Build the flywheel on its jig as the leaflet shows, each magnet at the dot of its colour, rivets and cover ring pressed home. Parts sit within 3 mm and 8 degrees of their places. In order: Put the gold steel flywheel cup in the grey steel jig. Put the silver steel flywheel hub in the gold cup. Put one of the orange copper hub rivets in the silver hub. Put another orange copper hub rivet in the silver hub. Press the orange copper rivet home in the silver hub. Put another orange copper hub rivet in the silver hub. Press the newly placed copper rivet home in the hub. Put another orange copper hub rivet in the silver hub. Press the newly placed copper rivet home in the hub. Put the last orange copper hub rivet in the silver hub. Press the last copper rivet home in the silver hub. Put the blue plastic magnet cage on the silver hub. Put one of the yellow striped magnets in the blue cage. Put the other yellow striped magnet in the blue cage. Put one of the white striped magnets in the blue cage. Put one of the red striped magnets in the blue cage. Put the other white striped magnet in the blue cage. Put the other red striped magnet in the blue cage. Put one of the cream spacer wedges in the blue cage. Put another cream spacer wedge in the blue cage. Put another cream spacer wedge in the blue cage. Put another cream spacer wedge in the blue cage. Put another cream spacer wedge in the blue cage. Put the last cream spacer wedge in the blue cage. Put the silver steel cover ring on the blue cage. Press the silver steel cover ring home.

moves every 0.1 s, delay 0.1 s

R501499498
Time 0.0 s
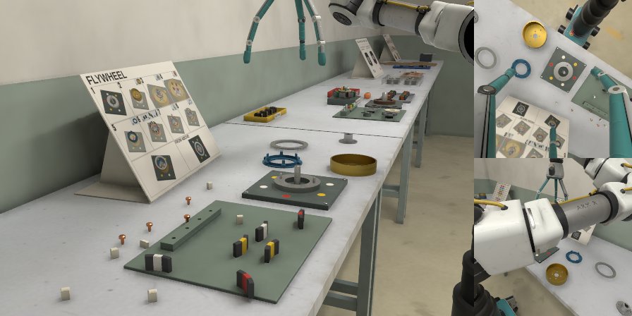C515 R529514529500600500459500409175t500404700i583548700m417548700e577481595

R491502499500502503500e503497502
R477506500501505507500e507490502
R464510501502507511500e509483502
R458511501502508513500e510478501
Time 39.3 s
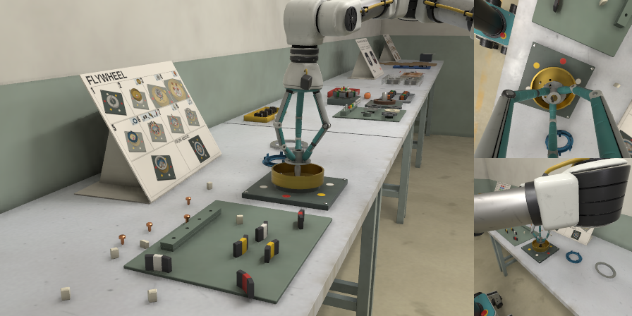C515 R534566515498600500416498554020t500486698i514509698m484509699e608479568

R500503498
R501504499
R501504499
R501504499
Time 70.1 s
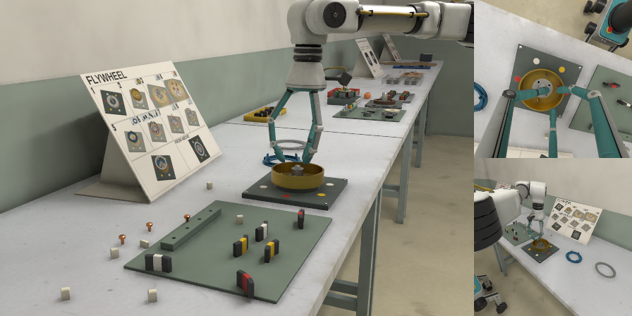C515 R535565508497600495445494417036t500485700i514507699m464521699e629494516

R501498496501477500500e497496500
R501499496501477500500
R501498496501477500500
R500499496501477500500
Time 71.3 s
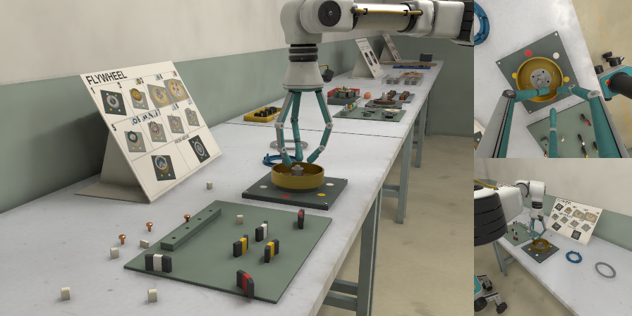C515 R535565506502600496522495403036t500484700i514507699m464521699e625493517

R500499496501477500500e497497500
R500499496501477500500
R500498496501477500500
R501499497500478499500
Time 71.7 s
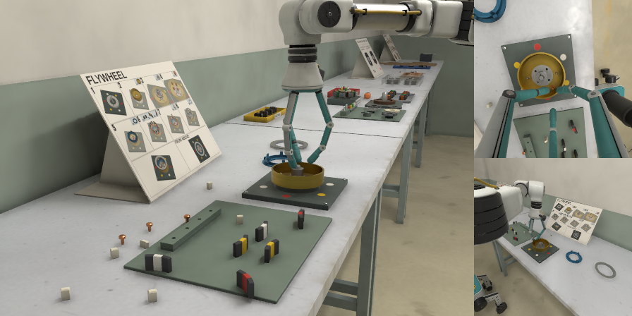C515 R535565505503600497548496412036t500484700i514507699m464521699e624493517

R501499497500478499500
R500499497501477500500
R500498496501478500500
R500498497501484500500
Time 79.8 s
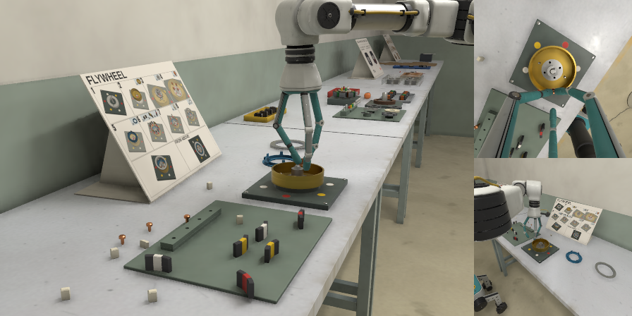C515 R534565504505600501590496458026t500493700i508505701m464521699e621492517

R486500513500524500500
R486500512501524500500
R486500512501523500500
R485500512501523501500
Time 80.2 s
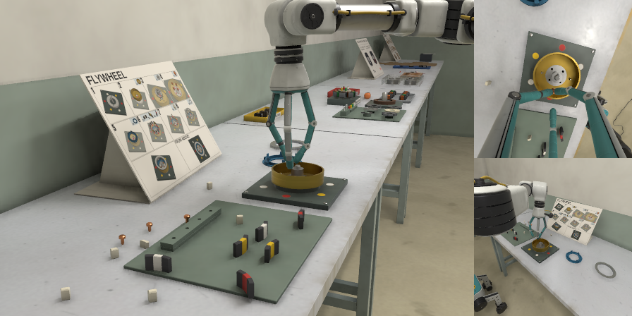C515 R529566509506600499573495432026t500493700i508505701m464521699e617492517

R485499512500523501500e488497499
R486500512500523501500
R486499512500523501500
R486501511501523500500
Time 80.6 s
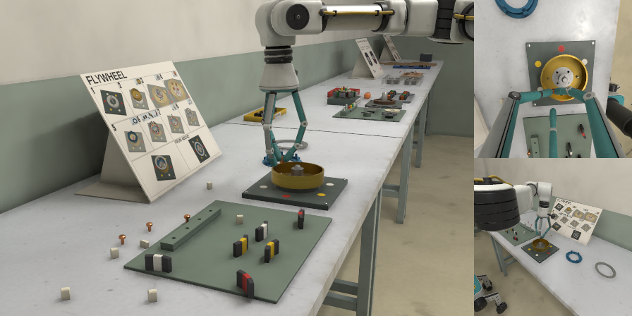C515 R523566514505600498553496415026t500493700i508505701m464521699e612491517

R485500512501523500500
R486499512501523500500
R486499512500523501500e487498499
R486500512500524501500
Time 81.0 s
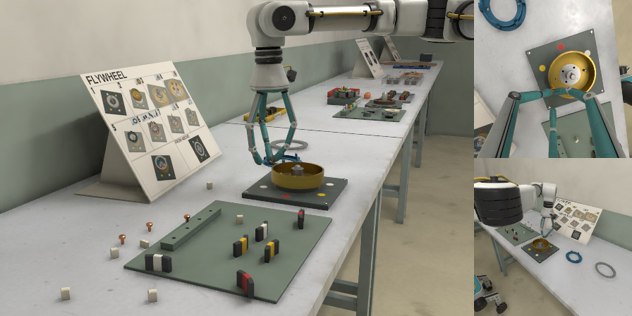C515 R518566518504600497528496404026t500493700i508505701m464521699e608491517

R485500512500523501500
R486500511500523500500
R487499511501523500500
R486499511501523500500
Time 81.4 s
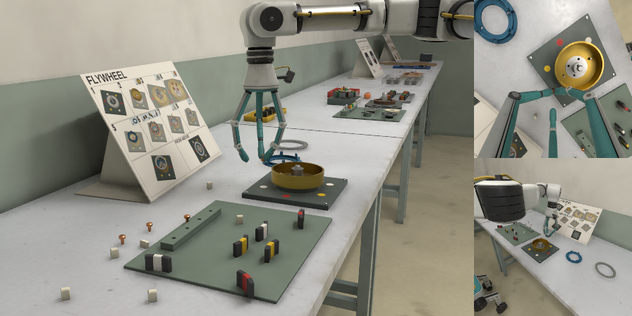C515 R514567522503600496504496400026t500493700i508505701m464521699e604490516

R486500512501524500500
R486500511500523501500e484498498
R486500511500523501500
R486499512500523501500
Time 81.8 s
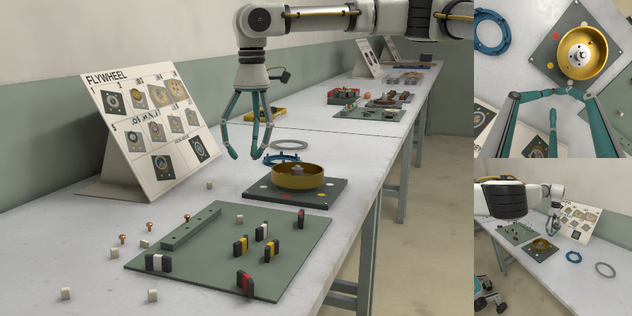C515 R508567526502600495473496404026t500493700i508505701m464521699e599490515

R486498512500523500500
R487499512500524500500
R486500511500523500500
R486500512501523500500
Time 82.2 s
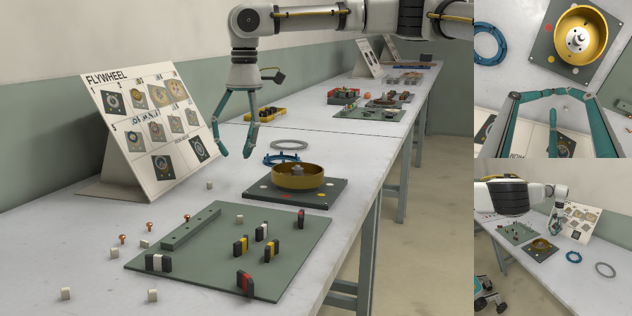C515 R503568531500600495448496414026t500493700i508505701m464521699e594490514

R486500512501523501500
R487501511501522501500e482500495
R490507508500517501500
R493513504500510500500
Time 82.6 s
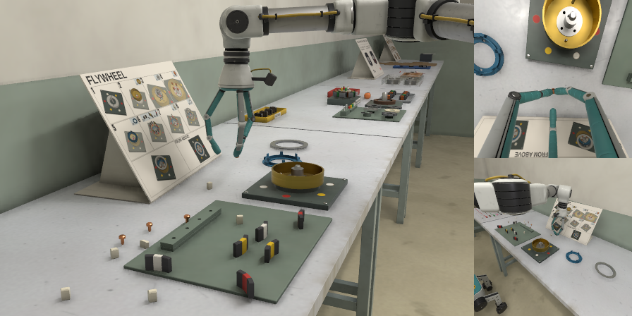C515 R499568535499600495430496429026t500493700i508505701m464521699e589490513

R496518502500505500500
R496520501501503500500
R496519501501503500500
R496518500501503500500
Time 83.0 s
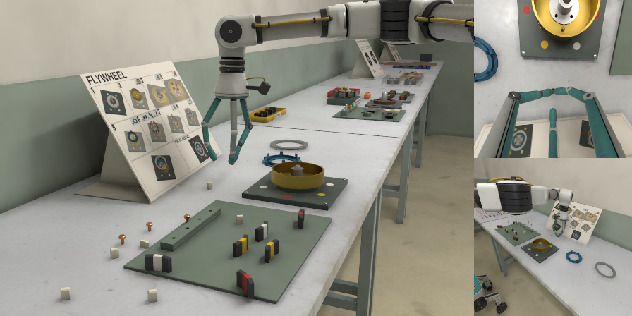C515 R496573537498600495421495439026t500493700i508505701m464521699e586492512

R497514500
R499509499
R501505499
R501504498
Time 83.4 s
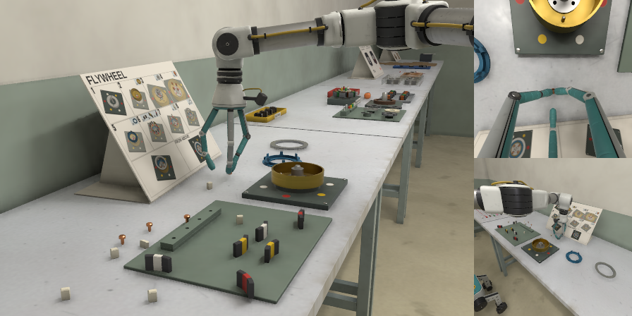C515 R494580538498600496419496441026t500493700i508505701m464521699e584494511

hold
hold
hold
hold
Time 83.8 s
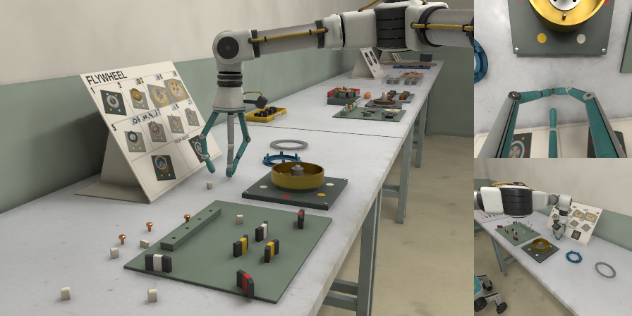C515 R494581538498600496419496441026t500493700i508505701m464521699e584495512

hold
R501500499
R501501499
R501502499
R500502498
R500501498
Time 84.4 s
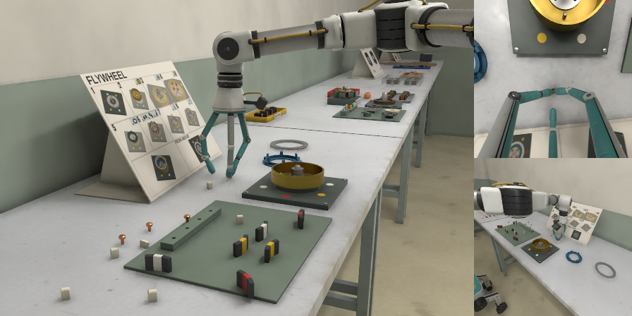C515 R495582538498600496419496441026t500493700i508505701m464521699e584495512

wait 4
R501499498
hold
hold
hold
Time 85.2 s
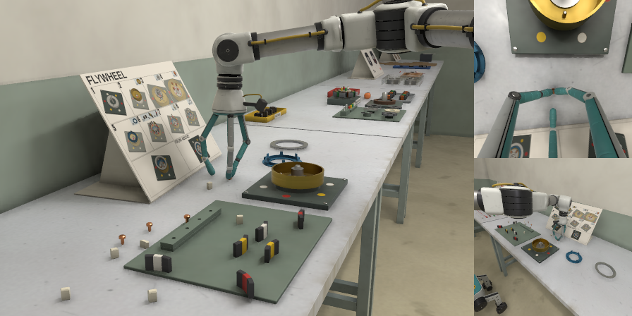C515 R494583537498600496419496441026t500493700i508505701m464521699e584496511

R501499499
R501500499
hold
hold
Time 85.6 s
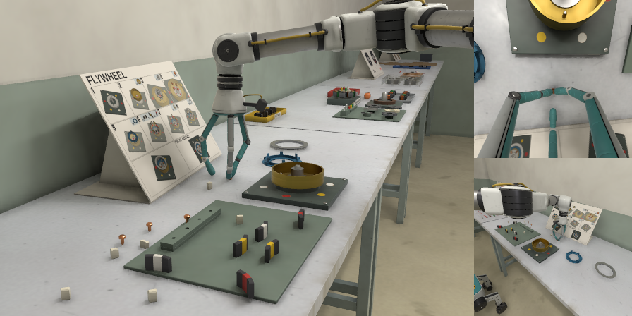C515 R494583537498600496419496441026t500493700i508505701m464521699e584496512

hold
Rt500500499i499499499
R501499499t500501500i500500501
R501498499t500499500i501500500m499501500
R501496498t500498500i502500500m498501500
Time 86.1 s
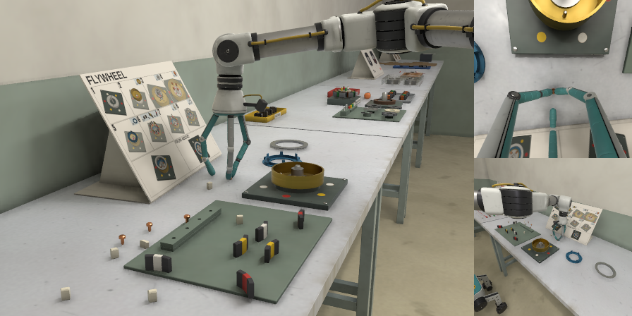C515 R494583538498600496419496441027t500493700i508505701m464521699e583496511

Rt500497500i502501500m497502500
Rt500497500i503501500m497502500
Rt500495500i504503499
Rt500490500i508504499m499500500
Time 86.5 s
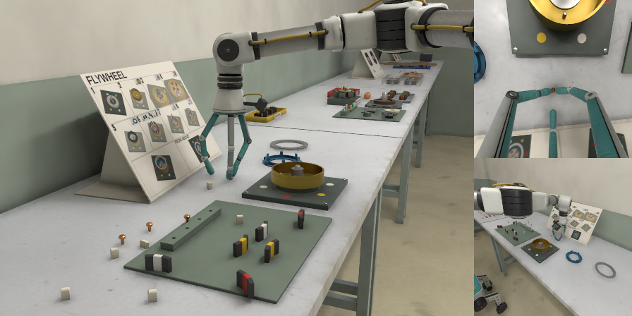C515 R495582537498600496419496441034t500489700i511507701m461523699e584496512

Rt500491500m501499500
Rm503498500
Rm504498500
Rm504498500
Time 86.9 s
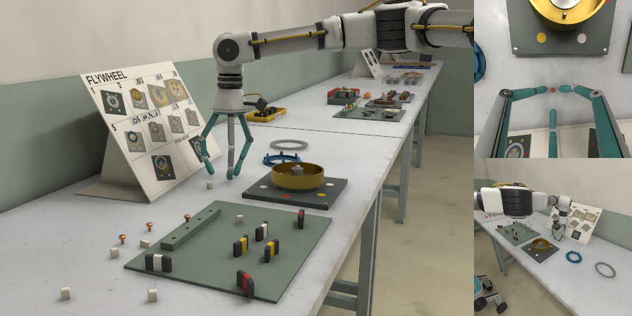C515 R495582537498600496419496441045t500479700i519510700m462522699e584496512

Ri499500499m504498500
Rm504498500
Rm504497500
Rm504497500
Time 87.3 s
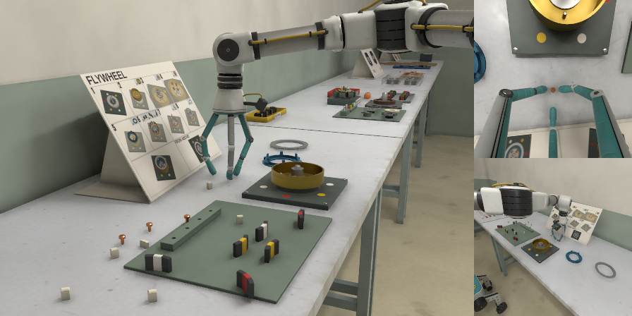C515 R495582537498600496419496441041t500479700i518510699m467519699e584496512

Rm504497500
Rm504498500
Rm504498500
Rm504498500
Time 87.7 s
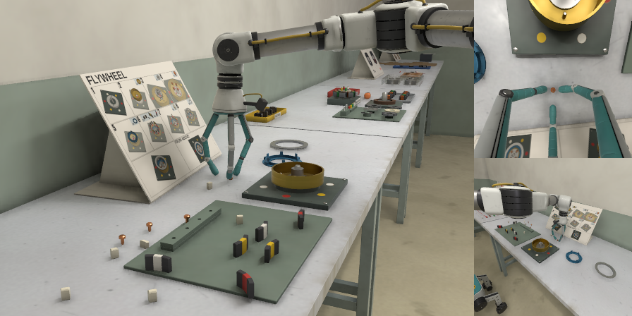C515 R495582537498600496419496441037t500479700i518510699m472516699e584496512

Rm504498500
R502498498m504498500
R504498497m504498500
R505498497m504498500
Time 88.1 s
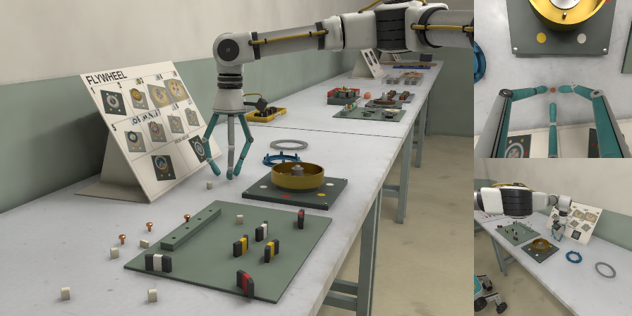C515 R495582537498600496419496441033t500479700i518510699m477513699e584496512

R505498497m504498500
R504498497m503498500
R504498497
R504498496m501499500
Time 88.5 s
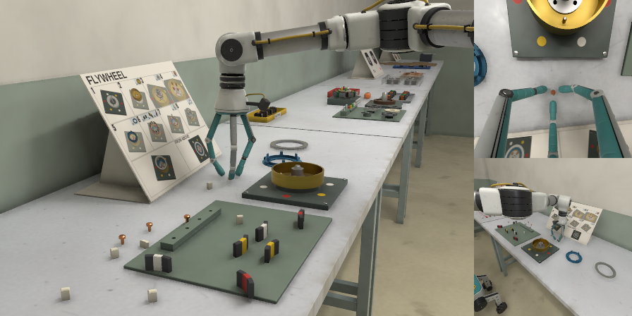C515 R496582537498600496419496441030t500479700i518510699m481511699e586496512

R505498497
R505499497
R505499497
R505499497
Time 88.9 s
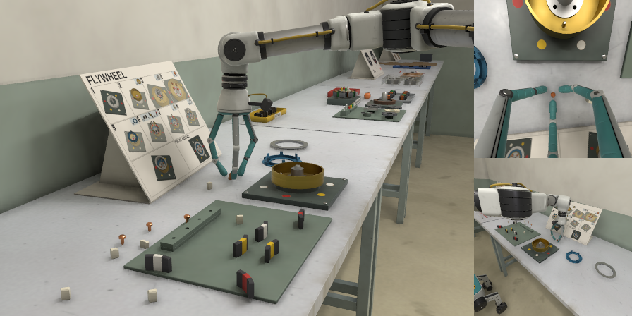C515 R497582536498600496419496441029t500479700i518510699m482510699e587496513

R505498497
R505498497
R504498497
R504498497
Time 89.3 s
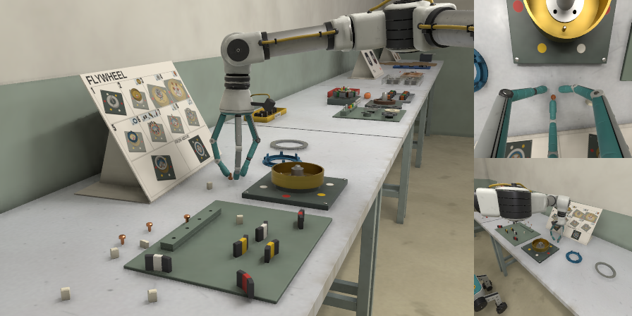C515 R499582536498600496419496441029t500479700i518510699m482510699e589496513

R504498497
R505498497
R505499496
R505499496
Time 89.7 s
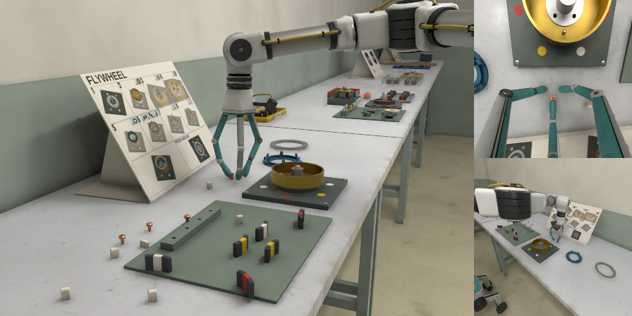C515 R500582535498600496419496441029t500479700i518510699m482510699e590496514

hold
hold
hold
hold
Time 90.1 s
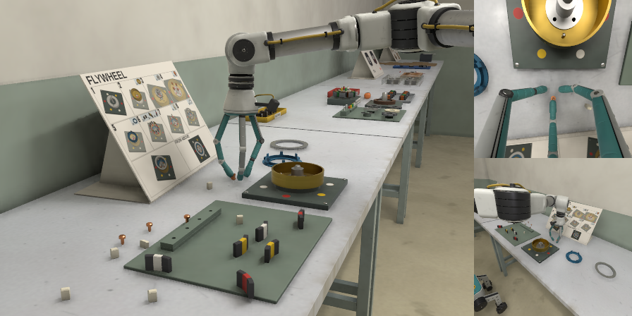C515 R501582534498600496419496441029t500479700i518510699m482510699e592496514

hold
hold
hold
Rm501500500
hold
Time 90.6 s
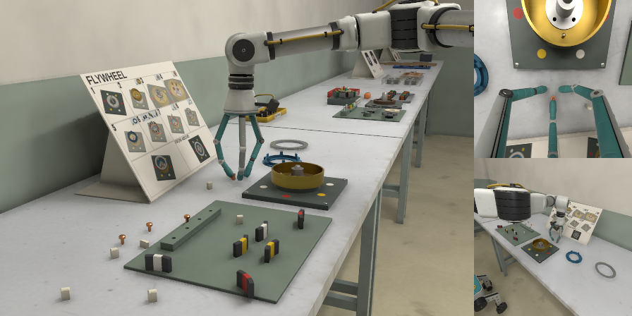C515 R501582534498600496419496441029t500479700i518510699m482510699e592496514

hold
R503498498
R504497497
R505496497
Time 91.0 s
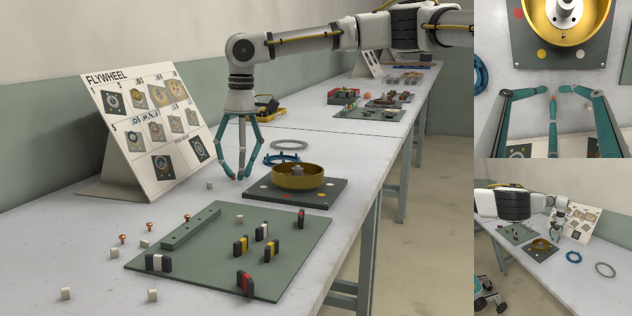C515 R501582534498600496419496441029t500479700i518510699m482511699e592496514

R505496497
R506496497
R507497496
R507498496
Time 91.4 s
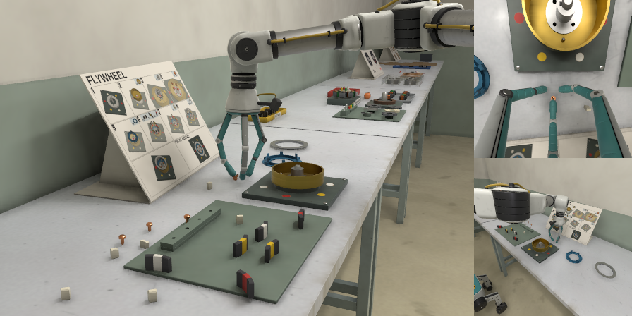C515 R503581534498600496419496441029t500479700i518510699m482510699e594495515

R506499495499500500500
Rm499500500
hold
R502499498
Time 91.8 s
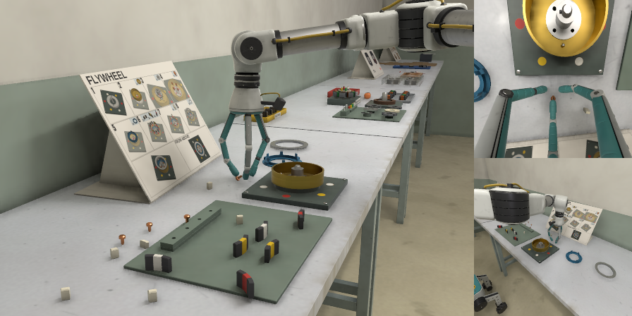C515 R504581533498600495419496441029t500479700i518510699m482510699e596495515

Rm501500500
Rm502500500
hold
Rm502499500
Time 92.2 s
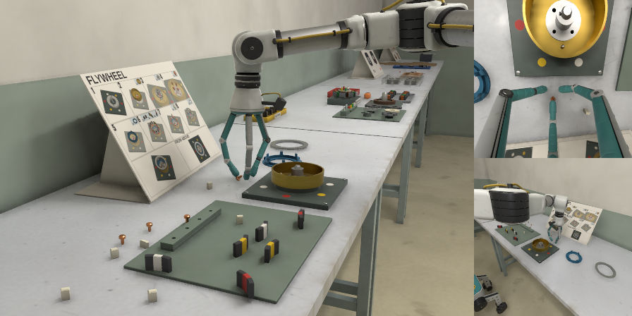C515 R505581533498600495419495441030t500479700i518510699m481511699e596496515

Rm502499500
hold
Rm502499500
hold
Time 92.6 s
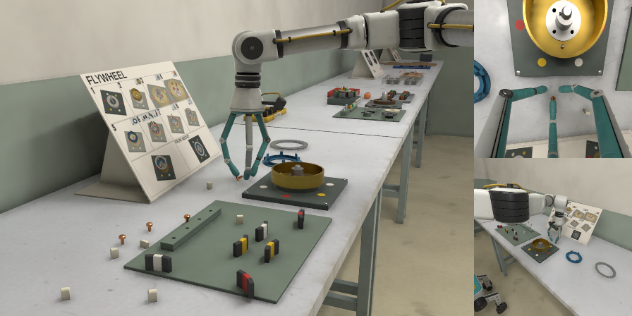C515 R505581533498600495419495441029t500479700i518510699m481511700e596495515

hold
hold
hold
R502499498
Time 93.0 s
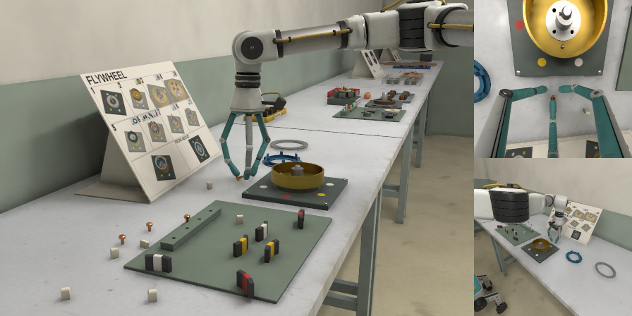C515 R505581533498600495419495441029t500479700i518510699m482510699e596495515

hold
R503499498
R503499498
R504499498m501500500
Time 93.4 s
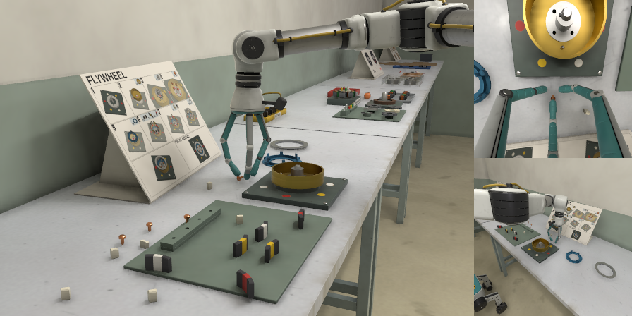C515 R505581533498600495419495441029t500479700i518510699m482510699e596495515

R503499497
R502497498
R501496498m499501501
R501495498m498501501
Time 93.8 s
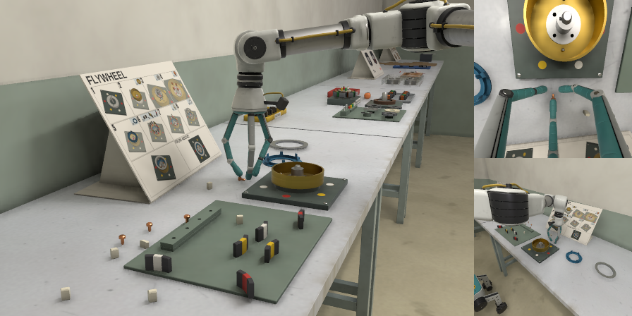C515 R506581532498600495419495441027t500479700i518510699m484510699e597496515

R501494498
Rm499500500
R500496499
hold
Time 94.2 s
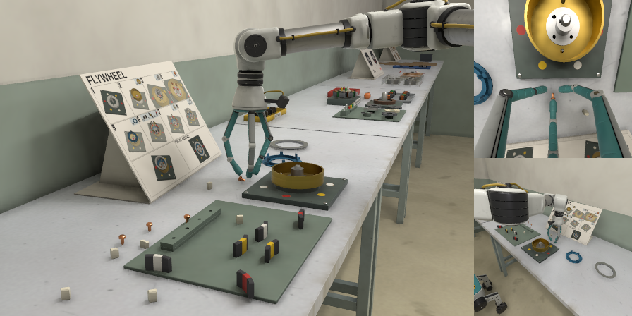C515 R506580532498600495419495441029t500479700i518510699m482510700e598495515

hold
hold
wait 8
R496499500e494506500
R491499502
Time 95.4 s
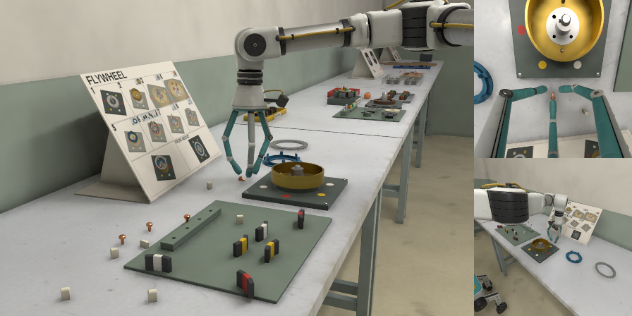C515 R506580532498600495419495441029t500479700i518510699m482510700e598495515

R487500504
R486499505
R491499504501500502500
R494502502501500504500
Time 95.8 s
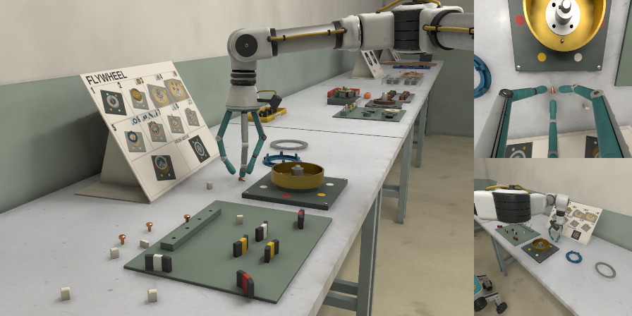C515 R502580534498600495419495441029t500479700i518510699m482510700e594496515

R497503502501500505500
R499503501500500506500
R499503500500500505500
R498503499500500505500
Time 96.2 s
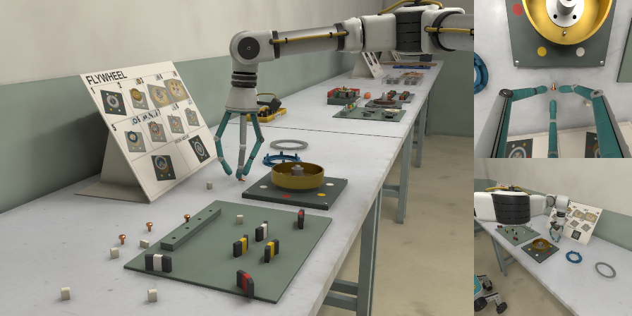C515 R500581535493600495420491441029t500479700i518510699m482510700e595497515

hold
hold
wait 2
Rt500505500i497498501m496502500
hold
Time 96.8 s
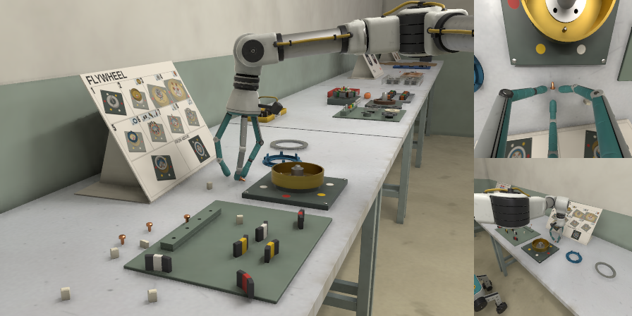C515 R499582535489599495420489441029t500479700i518510699m482510700e597498516

Rt500505500i496498500m496502500
Rt500504500m495503500
hold
Rm495503500
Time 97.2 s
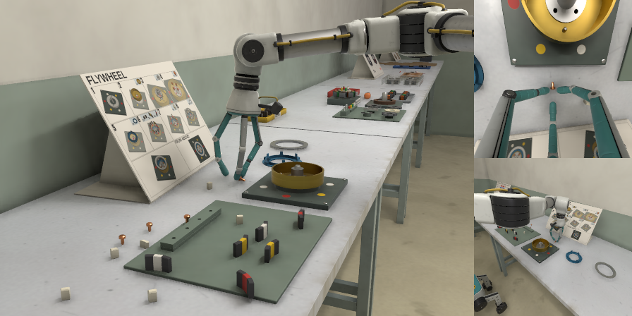C515 R499582535489599495420489441026t500485700i514508700m477513700e597498516

Rm495503500
Rm495503500
Rm495503500
Rm495503500
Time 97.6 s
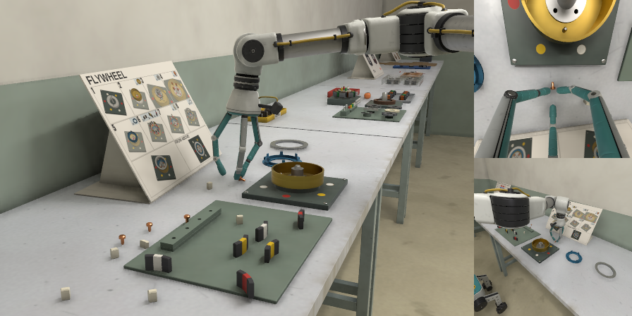C515 R499582535489599495420489441029t500487700i514508699m470517700e597498516

Rm495503500
Rm496503499
hold
Rm499501500
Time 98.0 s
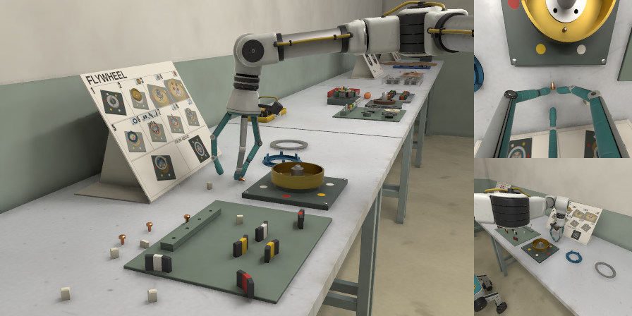C515 R499582535489599495420489441033t500487700i514508699m465520700e597498516

R501499499
R501500500
R501501500
hold
hold
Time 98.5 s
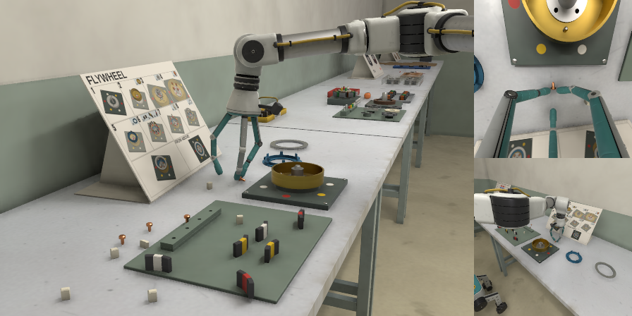C515 R499583535489599495420489441035t500487700i514508699m463522700e597498516

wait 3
Rt500504500i496498500
hold
Ri497498500
hold
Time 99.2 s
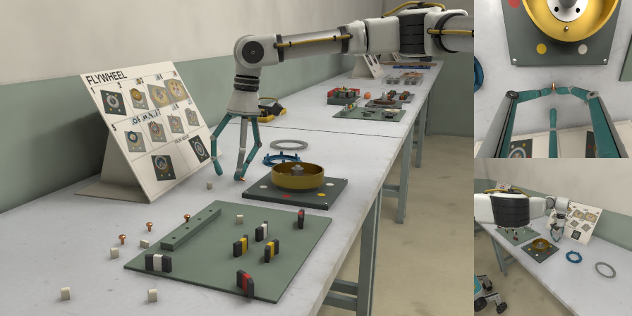C515 R499583535489599495420489441031t500490700i511507699m463522700e597499516

hold
hold
hold
hold
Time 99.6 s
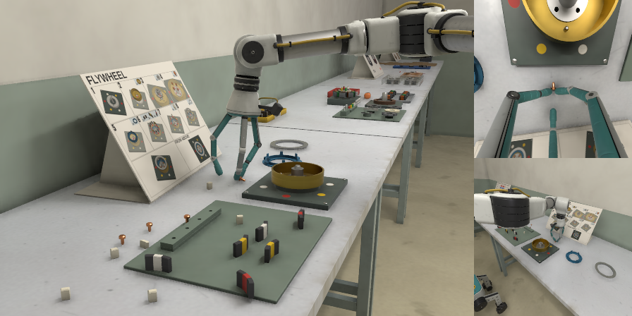C515 R499583535489599495420489441029t500491700i510506699m463522700e597499516

hold
Ri498499500
hold
Ri498499500
hold
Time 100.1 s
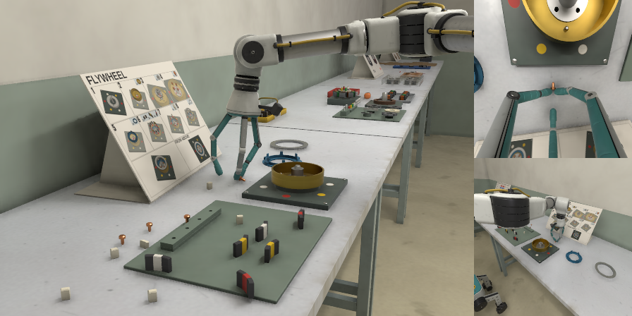C515 R499583535489599495420489441028t500491700i508505699m463522700e597499516

hold
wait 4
R500496498
R500495498
R500493498
